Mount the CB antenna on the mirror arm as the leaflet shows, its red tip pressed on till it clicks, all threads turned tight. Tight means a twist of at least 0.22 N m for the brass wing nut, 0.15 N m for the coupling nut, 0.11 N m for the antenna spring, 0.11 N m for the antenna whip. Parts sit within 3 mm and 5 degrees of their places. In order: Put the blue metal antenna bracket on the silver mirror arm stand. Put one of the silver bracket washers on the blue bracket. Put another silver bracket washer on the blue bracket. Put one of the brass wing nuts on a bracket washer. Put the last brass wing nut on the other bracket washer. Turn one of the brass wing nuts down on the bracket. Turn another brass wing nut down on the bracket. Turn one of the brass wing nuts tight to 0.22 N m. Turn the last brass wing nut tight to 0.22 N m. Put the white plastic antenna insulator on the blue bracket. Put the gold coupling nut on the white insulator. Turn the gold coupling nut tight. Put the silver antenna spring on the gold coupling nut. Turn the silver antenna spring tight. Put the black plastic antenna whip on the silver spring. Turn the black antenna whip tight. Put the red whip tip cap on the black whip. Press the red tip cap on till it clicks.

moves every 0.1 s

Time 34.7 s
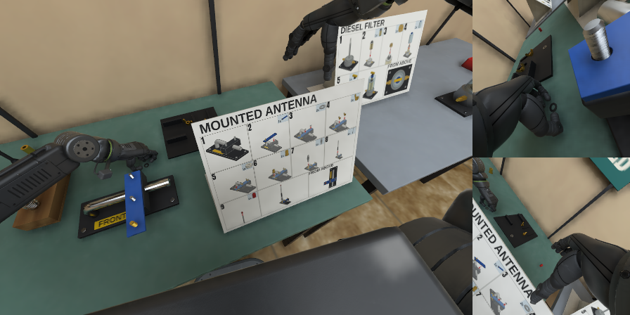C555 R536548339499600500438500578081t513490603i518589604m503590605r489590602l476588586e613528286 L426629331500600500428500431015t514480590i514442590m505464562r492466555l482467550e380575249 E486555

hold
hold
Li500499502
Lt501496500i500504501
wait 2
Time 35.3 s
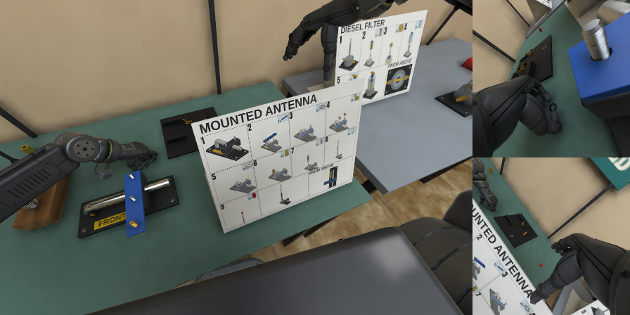C555 R536548339499600500438500578081t513490603i518589604m503590605r489590602l476588586e613528286 L426629331500600500428500431010t514477590i515445590m505464562r492466555l482467550e380575249 E486555

Lt500497500i500504501
Lt500498501
Lt500498501i500503501
Lt500498501i500503502
Lt500497500i500504501
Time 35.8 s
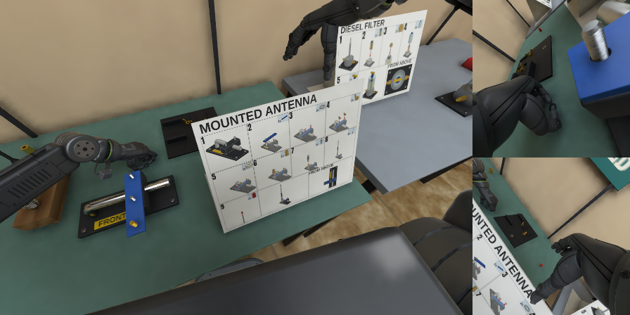C555 R536548339499600500438500578081t513490603i518589604m503590605r489590602l476588586e613528286 L426629331500600500428500431006t514474590i515449591m505464562r492466555l482467550e380575249 E486555

hold
Lt500497500i500504501
Lt500499500i500501500l500500499
Lt501497499i501503499m500500498r500500498l500500498
Lt501497498m500500497l501500498
Lt501496499i501504499r500500497l501500498
Lm500500497l501500498
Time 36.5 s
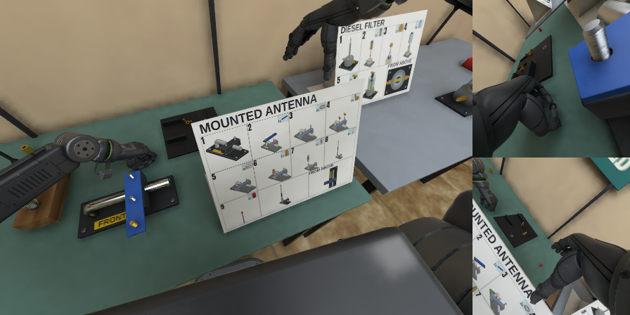C555 R536548339499600500438500578081t513490603i518589604m503590605r489590602l476588586e613528286 L426629331500600500428500431004t515474590i516450591m505464560r492466553l482467548e380575249 E486555

hold
Lm500500497r500500498l500500498
hold
L499502498
L499496498m500500498r500499498l500499498
L499489499
